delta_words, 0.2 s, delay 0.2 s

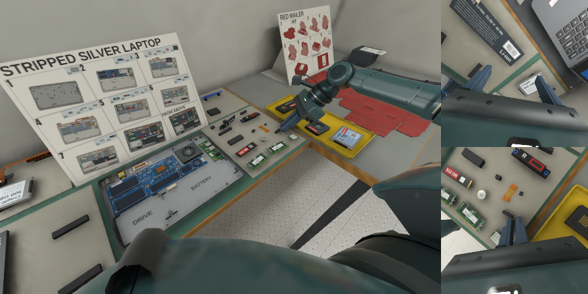R 222 380 467, -50 86 3, 7 1 100, 7. L -462 292 114, 0 100 0, -95 0 30, 92. Base. Head -20 46. Camera 402, 0 72 70, 100 0 0

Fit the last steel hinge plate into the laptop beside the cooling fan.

R left 21 up 42 near 4 tipnear 1 cw 4 tipright 2 close 7 L left 3 down 10 away 1 cw 24 close 17 B500500500
